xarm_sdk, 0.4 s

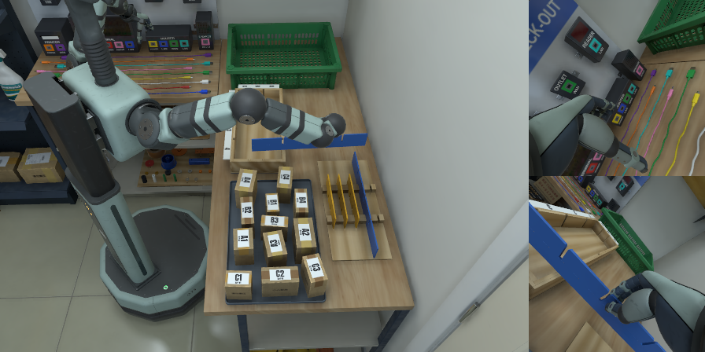R 495 -448 136, 2 11 -99, 64 77 10, 0, tips 12 34 103, 19 45 105, 5 44 105, -8 32 49. L 399 389 200, 1 0 -100, -88 -47 -1, 81, tips 13 10 103, 18 -89 104, 3 -89 105, -11 -90 102. Base. Camera -297 -1030 1098, 45 46 -77, 72 -69 0
right.set_servo_cartesian([495.2, -448.4, 135.9, 174.5, -2.8, 140.6])
right.set_gripper_position(0)
right.move_thumb(12.4, 34.3, 103.4)
right.move_index(19.4, 44.6, 105.1)
right.move_middle(5.3, 44.4, 104.8)
right.move_ring(-8.3, 32.1, 49.4)
left.set_servo_cartesian([398.8, 388.7, 200.0, -179.6, -0.3, -61.9])
left.set_gripper_position(850)
left.move_thumb(12.6, 10.3, 103.3)
left.move_index(17.7, -89.0, 104.3)
left.move_middle(3.4, -89.5, 105.3)
left.move_ring(-10.6, -90.1, 102.1)
base.move(0.0, 0.0, 0.0)

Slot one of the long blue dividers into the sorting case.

right.set_servo_cartesian([493.7, -346.3, 136.0, 174.2, -3.9, 175.6])
right.set_gripper_position(3)
right.move_thumb(18.3, 66.3, 82.9)
right.move_index(15.7, 27.1, 95.8)
right.move_middle(3.5, 27.3, 93.9)
right.move_ring(-8.3, 32.0, 49.3)
left.set_servo_cartesian([398.6, 389.0, 200.2, -179.6, -0.4, -61.9])
base.move(-0.1, -0.1, 0.0)
